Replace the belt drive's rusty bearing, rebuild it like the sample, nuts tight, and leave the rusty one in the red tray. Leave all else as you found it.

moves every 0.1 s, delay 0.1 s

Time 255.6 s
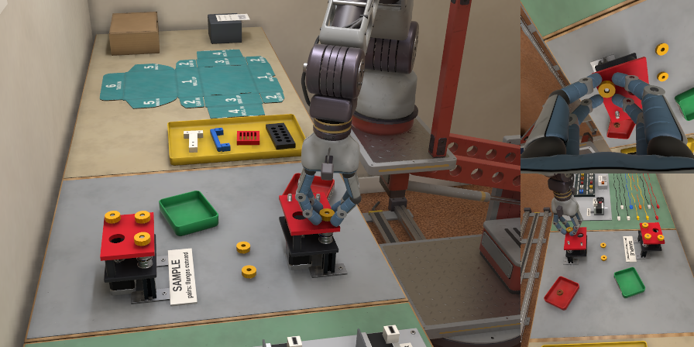C530 R525641474500600500400500503014t518485646i518515647m482514647r482485647e553533552

R500500500500440499500
R500500500500440500500
R500500500500440500500
R500500500500439499500
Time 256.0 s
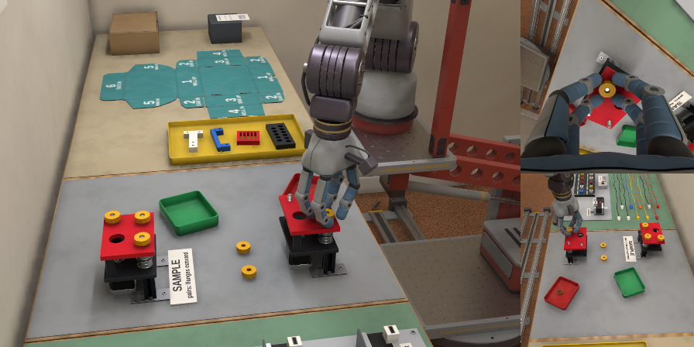C530 R525641474499600500434500425014t518485646i518515647m482514647r482485647e553533552

R500500500500439499500
R500500500500440499500
R500500500500440500500
R500500500500440500500
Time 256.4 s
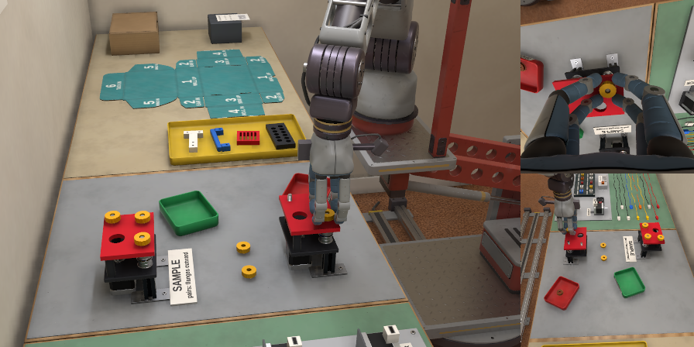C530 R525641474500600500516500401014t518485646i518515647m482514647r482485647e553533552

R500499500500440499500
R500500500500439499500
R500500500500439499500
R500500500500440500500
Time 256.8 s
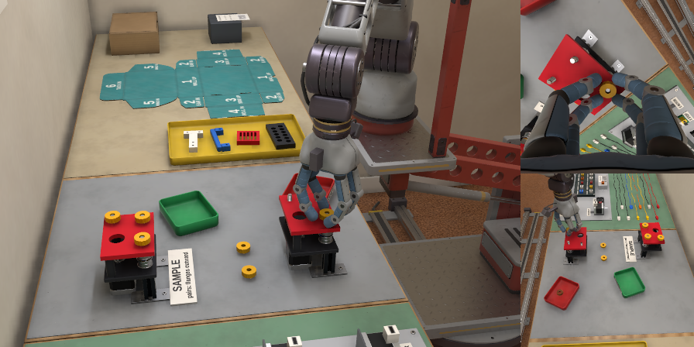C530 R525641474500600500587500450014t518485646i518515647m482514647r482485647e553533552

R500500500500440500500
R500500500500440500500
R500500500500440499500
R500500500500442499500t500502500i500498500m500497500r500503500
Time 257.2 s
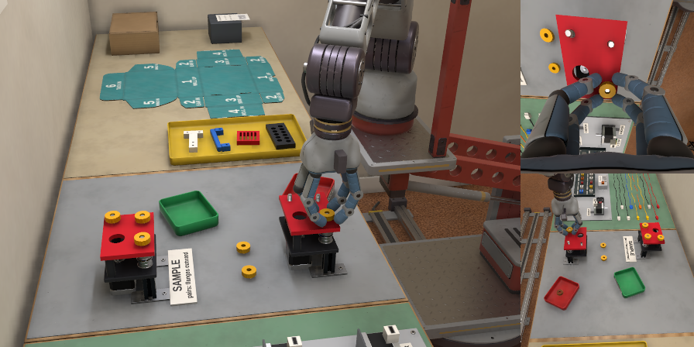C530 R525640474500600500594500535014t518485646i518515647m482514647r482485647e553533552

R500500500500450500500t500505500i500495500m500494500r500505500
R500500500500463500500r500505500
R500500500500480500500t500505500i500495500m500494500r500506500
Rt500505500i500495500m500494500r500506500
